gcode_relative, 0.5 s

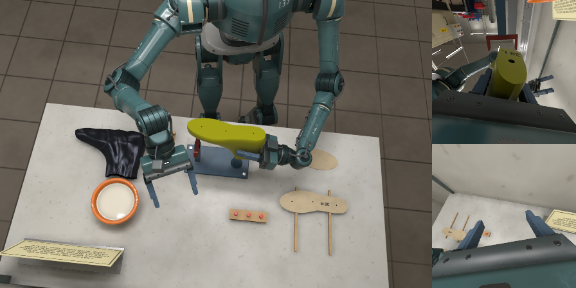R 627 -328 399, 70 12 -71, 17 -98 0, 90. L 449 -108 210, -30 -93 20, 93 -25 27, 51. Base. Camera 865 -302 1346, -35 10 -93, 17 98 4

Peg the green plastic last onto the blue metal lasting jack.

T2 G91 G1 X-3.6 Y-17.3 Z-6.7 A3.6 B13.1 C0.8 S41.5
